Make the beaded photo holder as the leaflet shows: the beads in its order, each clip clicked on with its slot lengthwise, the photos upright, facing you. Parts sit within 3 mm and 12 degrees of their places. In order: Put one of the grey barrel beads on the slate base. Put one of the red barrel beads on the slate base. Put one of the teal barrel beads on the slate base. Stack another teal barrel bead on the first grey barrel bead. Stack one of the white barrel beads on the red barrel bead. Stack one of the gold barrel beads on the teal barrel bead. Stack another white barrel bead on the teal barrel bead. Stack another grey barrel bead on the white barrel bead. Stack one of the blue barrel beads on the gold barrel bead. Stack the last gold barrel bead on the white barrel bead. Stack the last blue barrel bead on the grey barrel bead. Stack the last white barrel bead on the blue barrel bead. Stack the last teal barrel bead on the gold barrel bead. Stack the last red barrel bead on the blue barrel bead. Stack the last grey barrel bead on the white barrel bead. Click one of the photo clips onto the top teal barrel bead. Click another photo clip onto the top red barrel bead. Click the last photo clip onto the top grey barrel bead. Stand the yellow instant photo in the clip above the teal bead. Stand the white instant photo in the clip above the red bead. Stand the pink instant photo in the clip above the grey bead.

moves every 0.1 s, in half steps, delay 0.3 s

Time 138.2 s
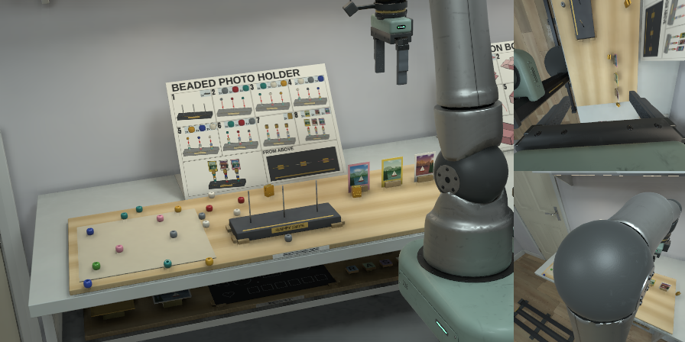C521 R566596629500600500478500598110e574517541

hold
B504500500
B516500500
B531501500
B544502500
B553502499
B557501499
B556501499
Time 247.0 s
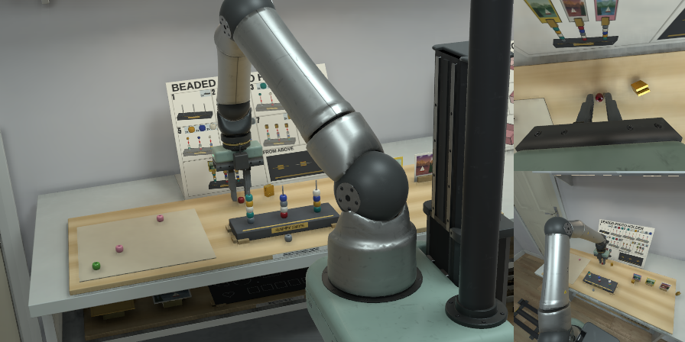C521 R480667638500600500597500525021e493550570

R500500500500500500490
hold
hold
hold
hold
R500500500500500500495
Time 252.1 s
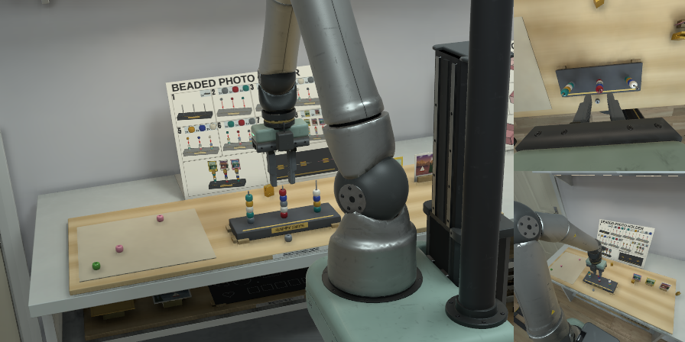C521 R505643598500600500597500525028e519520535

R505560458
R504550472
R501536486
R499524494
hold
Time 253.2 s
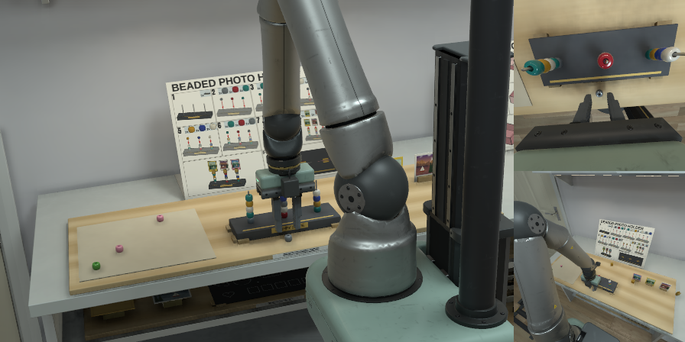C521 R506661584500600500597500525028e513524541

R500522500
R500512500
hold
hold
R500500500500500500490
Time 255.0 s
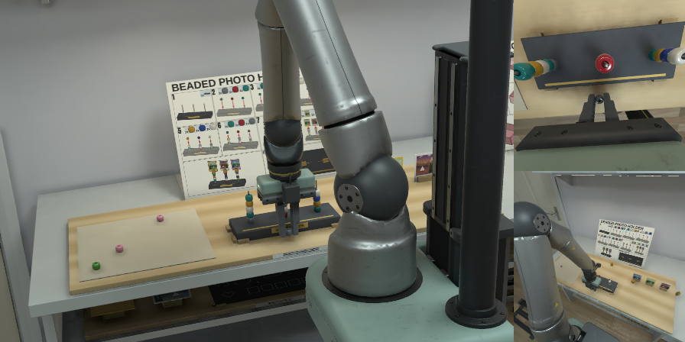C521 R507662586500600500597500525015e513524542

R541430557
R542440556
R539460551
R532480543
R522498531
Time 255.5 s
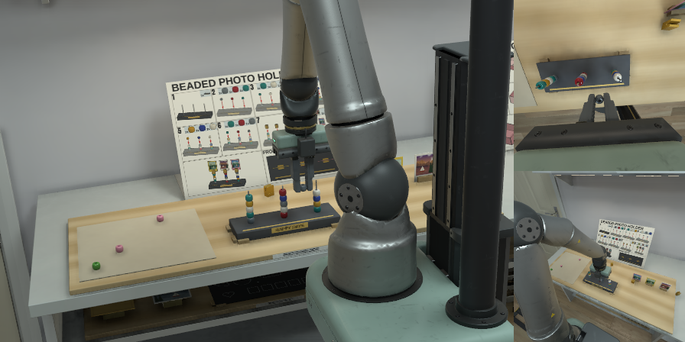C521 R517642600500600500597500525015e523520536

R513510517
hold
hold
hold
hold
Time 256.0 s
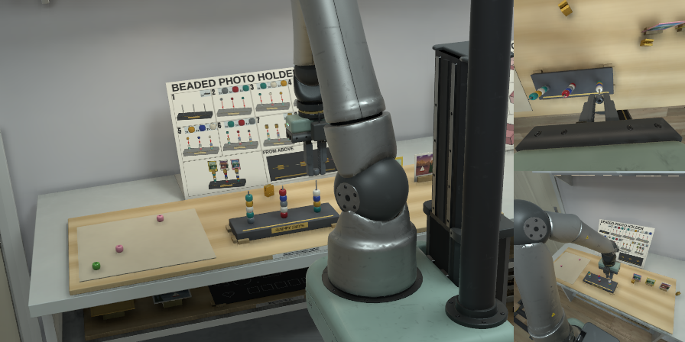C521 R523641607500600500597500525015e522521540

R500510500
R500520500
R500528500
R500530500
R498528500
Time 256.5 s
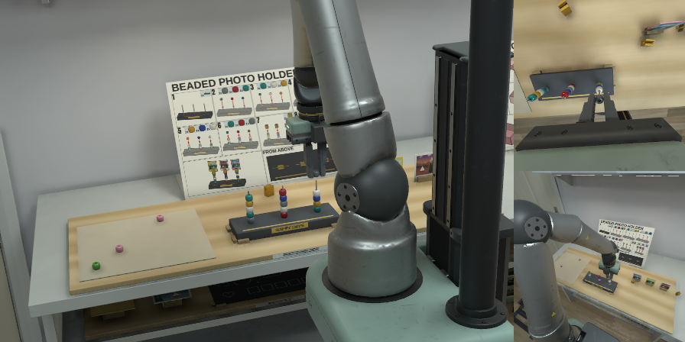C521 R523643607500600500597500525015e521522542

R500522500
R500512500
hold
hold
R500500500500500500518
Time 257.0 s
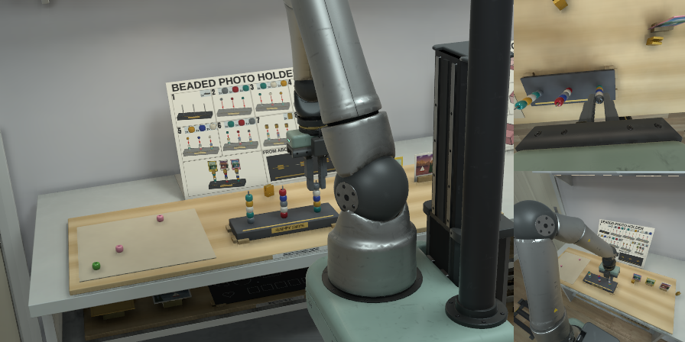C521 R523649607500600500597500525015e518524546

hold
hold
hold
R500498500
R500488500
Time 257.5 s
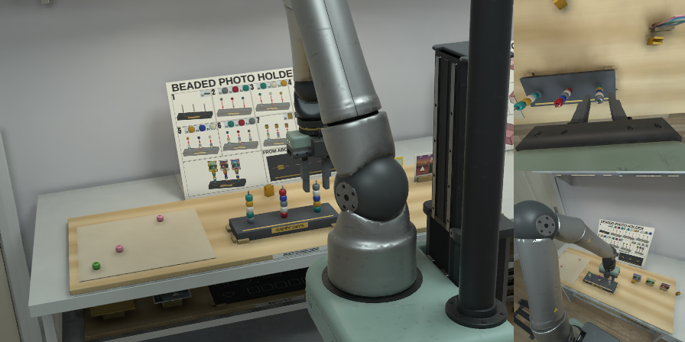C521 R523649607500600500597500525033e518524546

R500476502
R494462509500498500500
R485456521500494500500
R471476543500486500500
R456502564500482500500
R449518577500478500500
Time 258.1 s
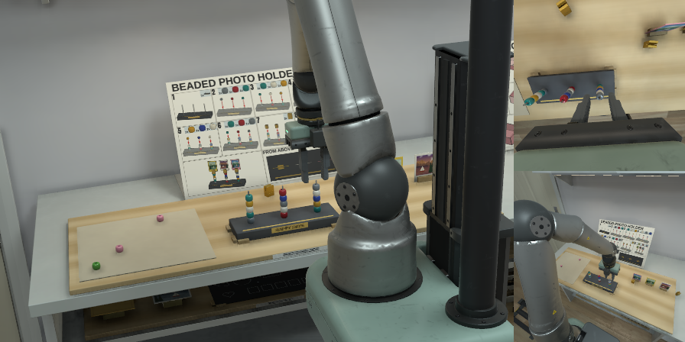C521 R521642609500600500596500527033e520522542

R447524579500476500500
R447530579500478500500
R447534579500478500500
R450534573502478500500
R455534568502480502500
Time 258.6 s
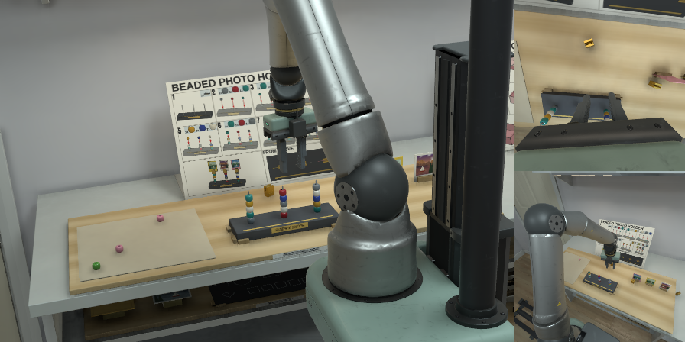C521 R508646629500600500589500546033e510532558

R467536552502486502500
R478536538502490500500
R486528520
R494520509500498500500
hold
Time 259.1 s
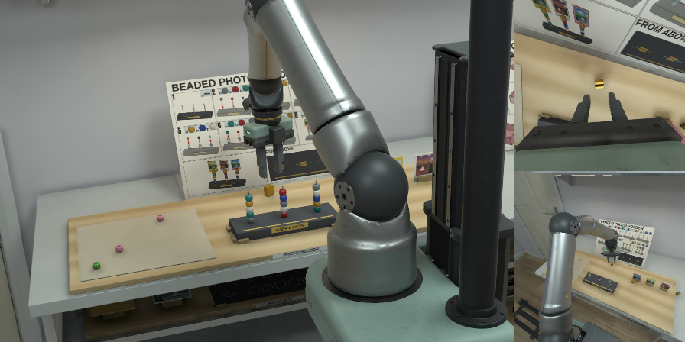C521 R497656645500600500580500559033e504545572

hold
R500500500
hold
R500502500
R500508500
R500518500
R500530500
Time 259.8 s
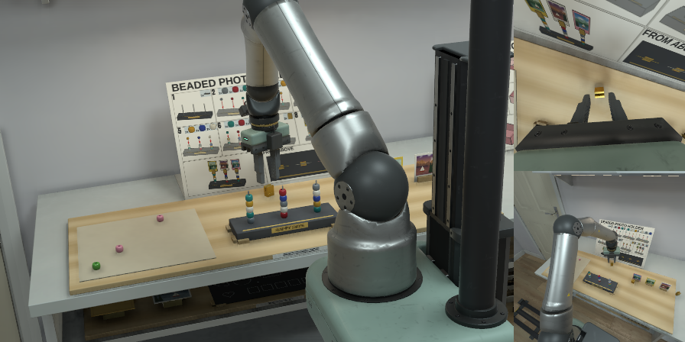C521 R497658647500600500580500560033e503547574

R500536500500500500492
R500530500
R500518500
R500508500
hold
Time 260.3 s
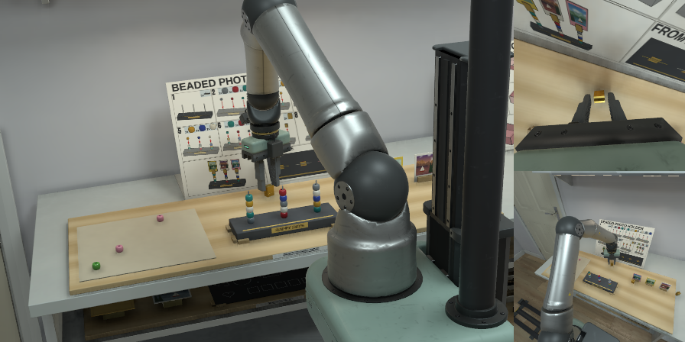C521 R497665647500600500580500560025e502550577

hold
R500500500500500500475
hold
hold
hold
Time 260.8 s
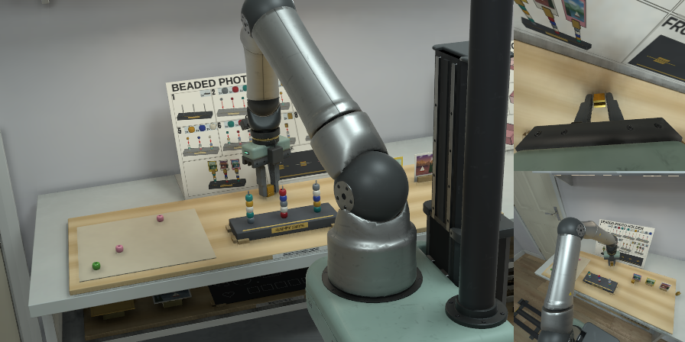C521 R497667647500600500580500560025e502551577

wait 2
R500488498
R499474494
R496458479500504500500
R490448459500510500500
R487446436500514500500
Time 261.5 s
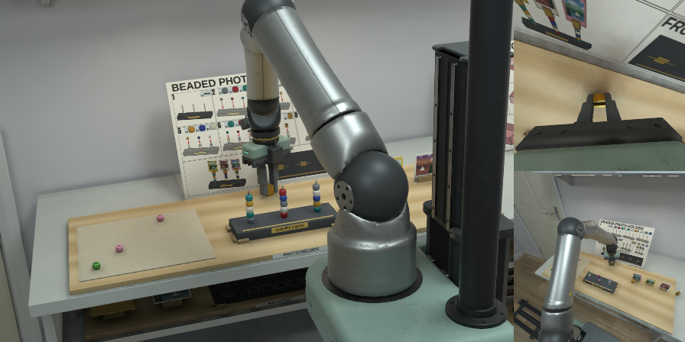C521 R497665646500600500580500560020e503549576

R485448421500518500500
R482452417500520500500
R483456415498520500500
R483458413498520500500
R481460412498520500500
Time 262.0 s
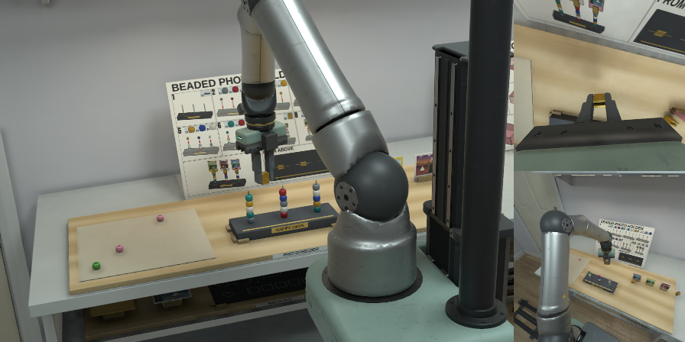C521 R493652631500600501587500550020e503535558

R482464417498520500500
R485470423498518500500
R487480434500514500500
R489492447500512500500
R492502468
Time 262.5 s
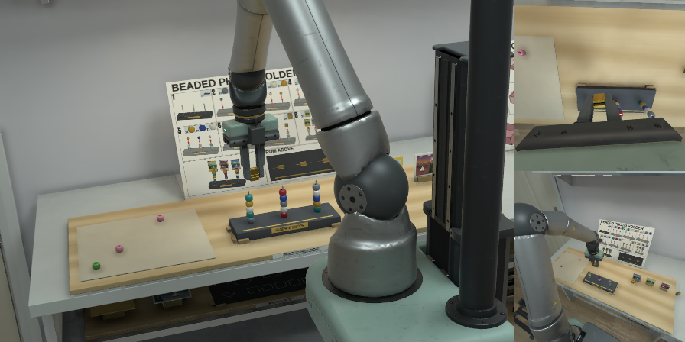C521 R488641608499600500595500533020e509524539

R497508485498504500500
R499508494
hold
hold
hold
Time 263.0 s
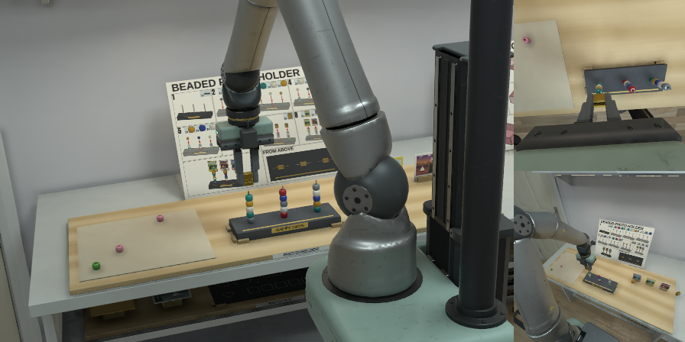C521 R487640598500600500597500525020e511522534

R498508500
R498518500
R500518500
R500514500
R500508500
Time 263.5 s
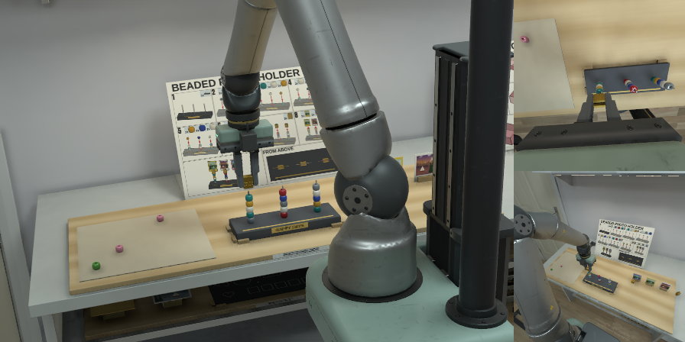C521 R486642597500600500597500525020e510523535

hold
hold
R500506500
R500510500
R500512500
R500518500
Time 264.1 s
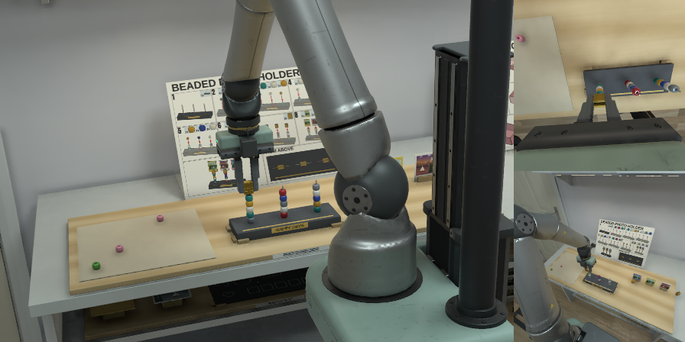C521 R486644598500600500597500525020e509523536

hold
hold
R500508500
R500500500
R500498500
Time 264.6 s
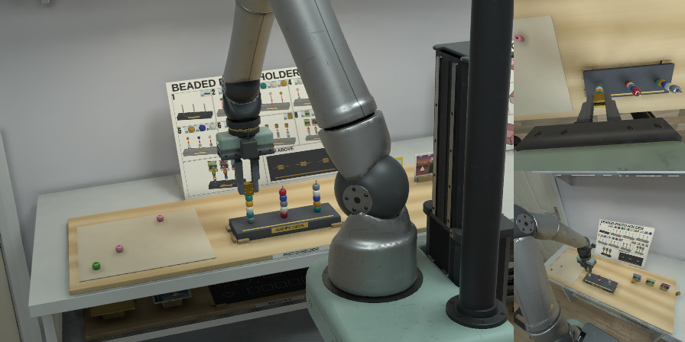C521 R486645598500600500597500525020e508523537

hold
hold
R500498500500500500513
hold
hold
hold
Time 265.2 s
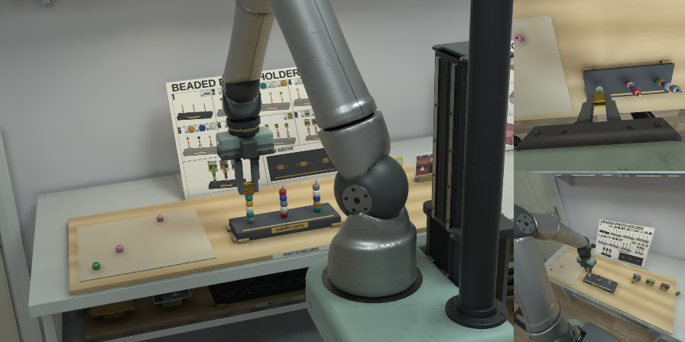C521 R486645598500600500597500525021e509523536

R500492500
R500480500
R507468506
R520456514
R539462526500502500500
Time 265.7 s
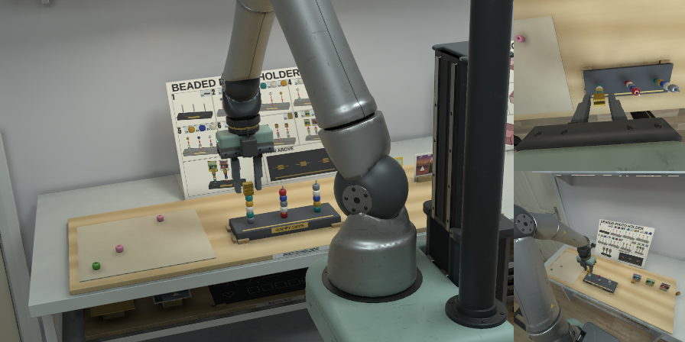C521 R486643598500600500597500525033e510523535

R565482542500506500500
R579504553500506498500
R582516556500506498500
R583522554500506500500
R585526554500506500500
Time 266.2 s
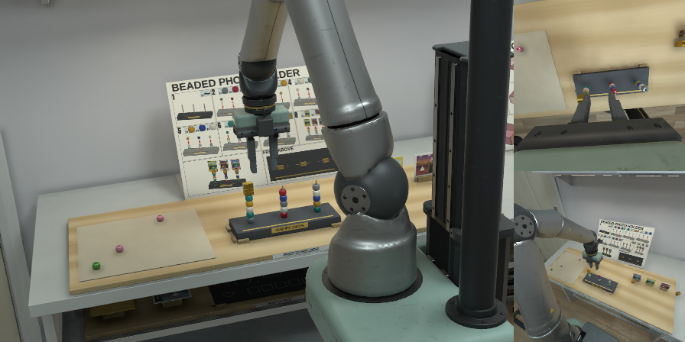C521 R500636606500600500598500522033e515522537

R585528554502506500500
R583530554502506500500
R581532553500506500500
R579534553500506500500
R579536553500504498500
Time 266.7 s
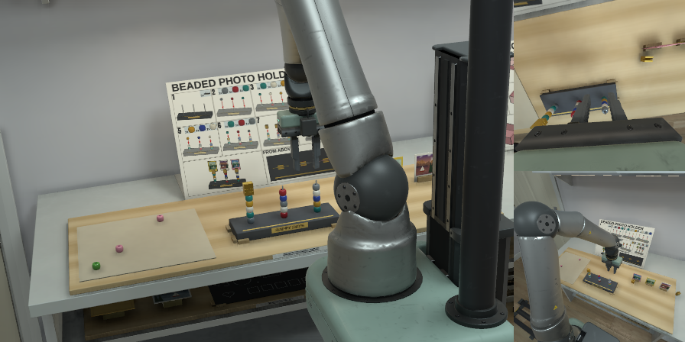C521 R523643621500600500599500516033e515527552

R577534551500504498500
R563536542502506500500
R547536530502504500500
R530532521
R516524511
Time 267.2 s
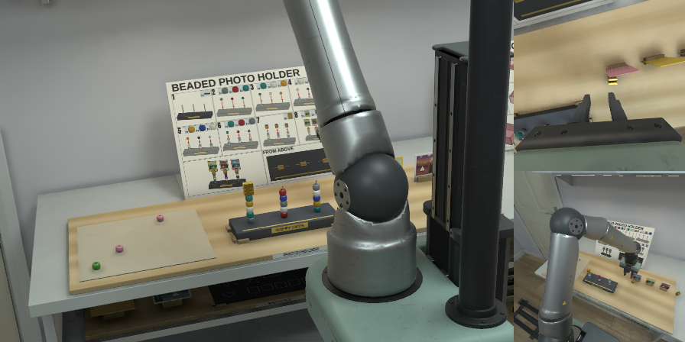C521 R543653635500600500599500512033e520536569

R505514503
hold
hold
hold
R500510500500502500500
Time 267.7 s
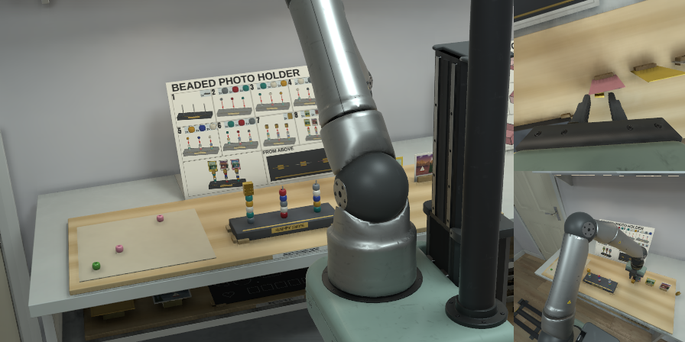C521 R548658637500600500599500511033e521540574

R500520500
R500530500
R500536500500500500492
R500530500
R500518500
R500508500
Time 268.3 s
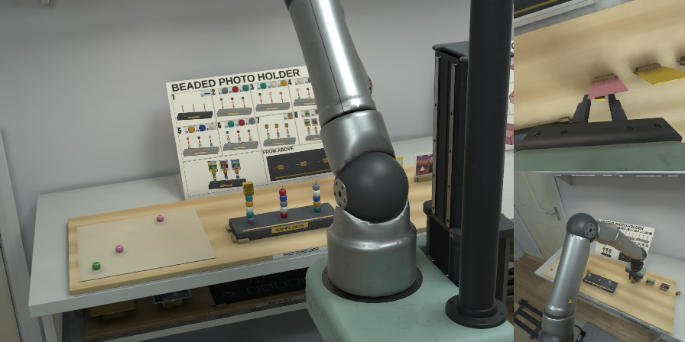C521 R548663637500600500599500510033e522543578

R500504500
hold
R500500500500500500475
hold
hold
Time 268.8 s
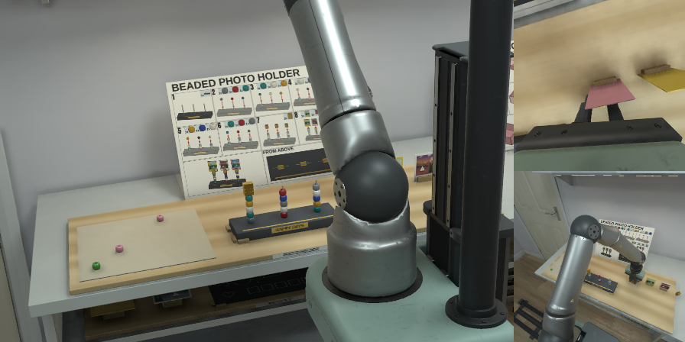C521 R548667638500600500599500510025e522544579

hold
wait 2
R500486498
R495472495
R479456483500498500500
R460444467500496500500
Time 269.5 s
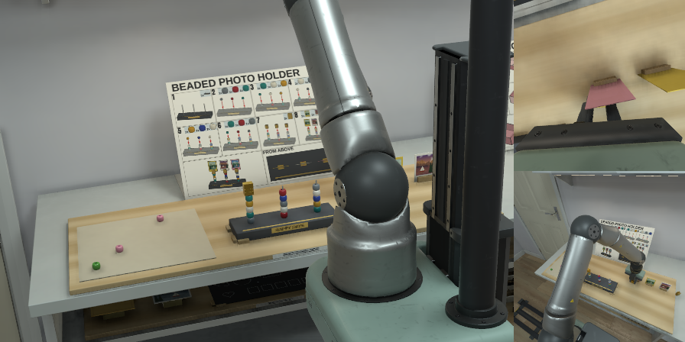C521 R548666637500600500599500510020e522544578

R443442451500494500500
R434448446500494500500
R428454442498492500500
R429456440498492500500
R427458440498492500500
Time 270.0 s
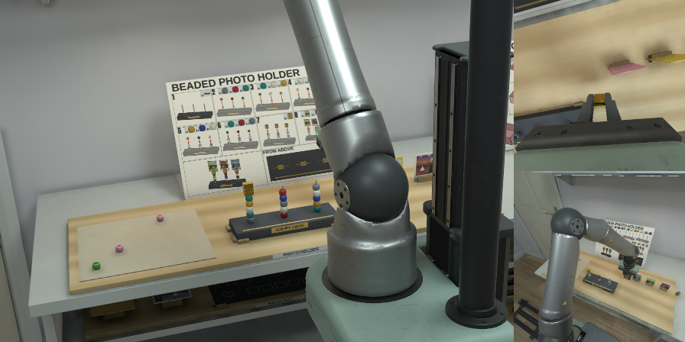C521 R536652628500600501599500514020e517533563

R427460440498494500500
R427466440500494500500
R430472443500492500500
R441484451
R455494462498496502500
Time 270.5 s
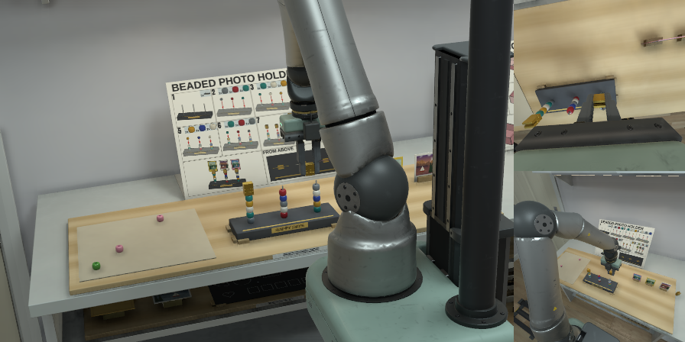C521 R516641611500600501598500521020e516523543

R470504476498496502500
R484510487
R493508494
hold
hold
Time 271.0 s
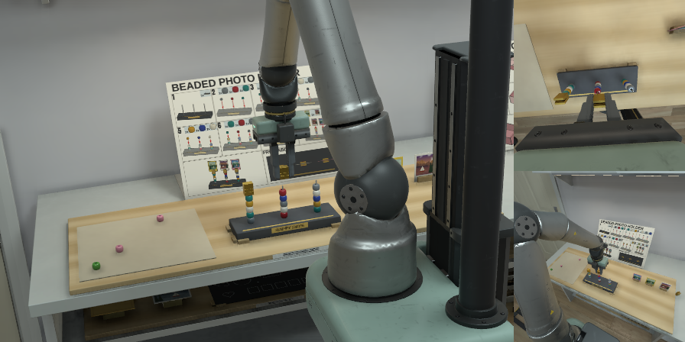C521 R505640602500600500597500525020e517521536

R500508502
R500514502
R500514500
R500512500
R500510500
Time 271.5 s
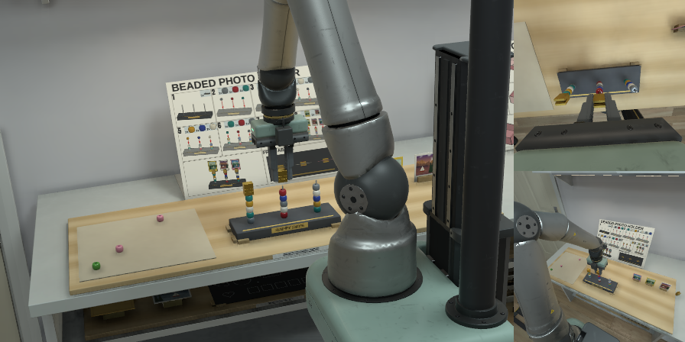C521 R504642602500600500597500525020e516521537

R500508500
R500506500
hold
hold
hold
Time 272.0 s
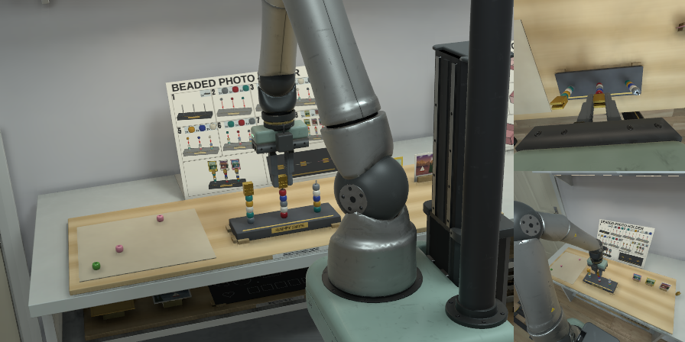C521 R504644602500600500597500525020e514522538

R500506500
R500510500
R500512500
R500518500
hold
hold
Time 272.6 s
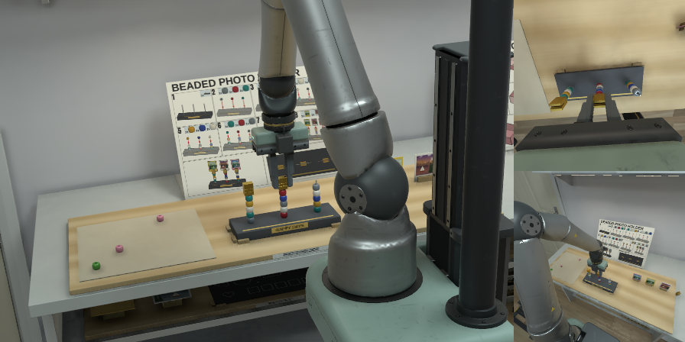C521 R504645602500600500597500525020e514522539

R500508500
R500500500
R500498500
hold
hold
R500498500500500500511
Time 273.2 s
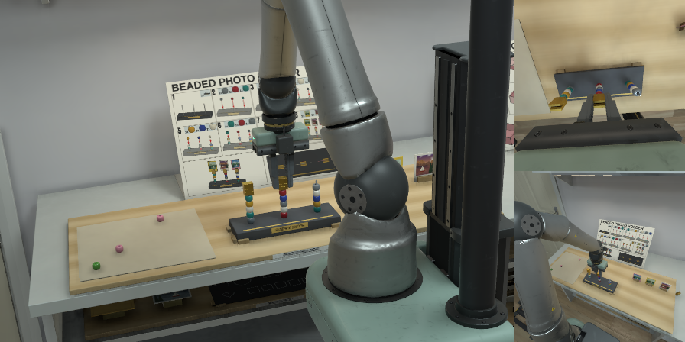C521 R505645602500600500597500525020e514522539

hold
R500498500
hold
R500492500
R500480500
R507466504
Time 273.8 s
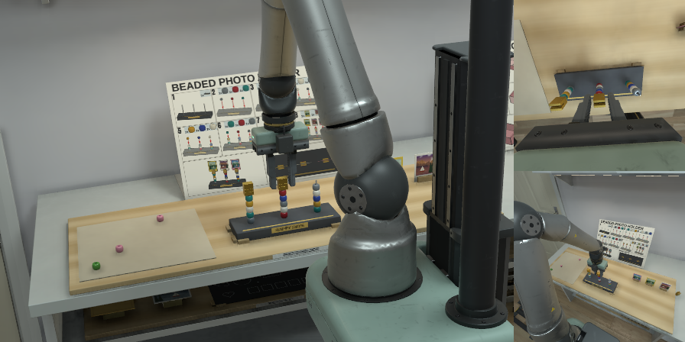C521 R504645602500600500597500525031e514522539

R518456510500504500500
R538462522500510500500
R566480538500516500500
R586496550500520500500
R593504554500524500500
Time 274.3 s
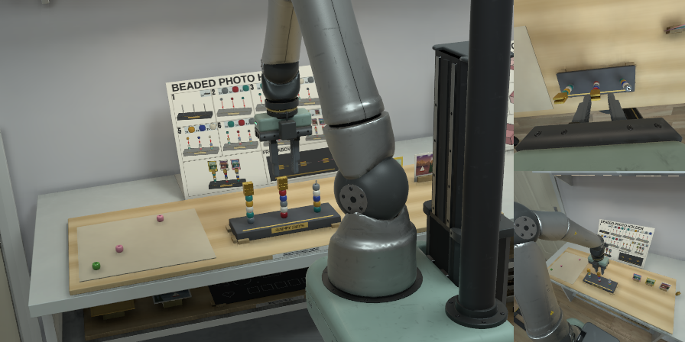C521 R509636605500600500598500521031e519520535

R593506552500524498500
R595506554500522498500
R593508554500522500500
R593510554500524500500
R595510554500524500500
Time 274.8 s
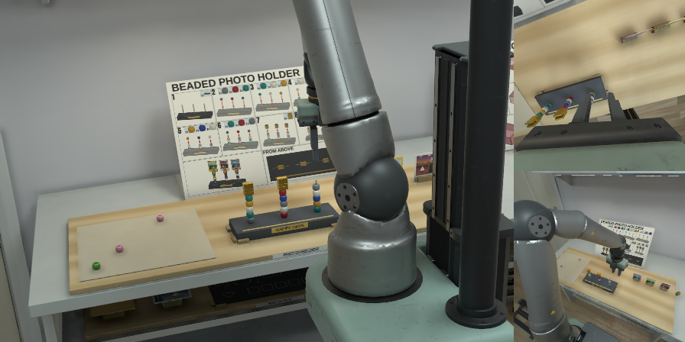C521 R534636619500600500600500500031e519524547

R595510554500522500500
R593510554502522498496
R593510554502524498500
R593512552500524500500
R593514552500522500500
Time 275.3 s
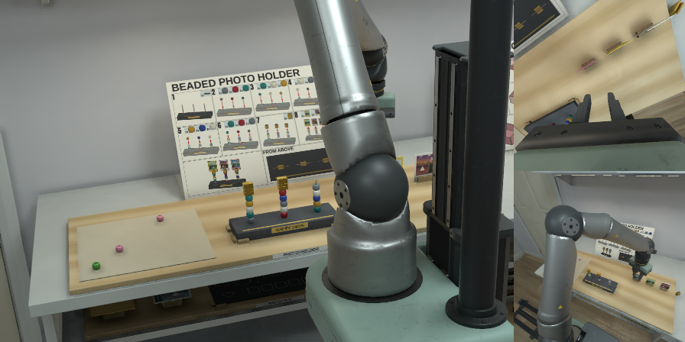C521 R560639634500600500598500479029e524533565

R593514554502522500500
R593514554502524500500
R593516554500524498500
R591518553500522498500
R586526548502520500500
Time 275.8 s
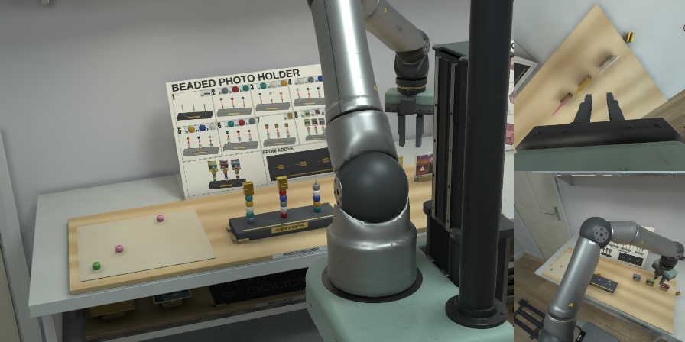C521 R586642648499600500590501457027e535547583

R579540543502520500500
R562550535500516500500
R542556525500510498500
R523548515502506498500
R507532507
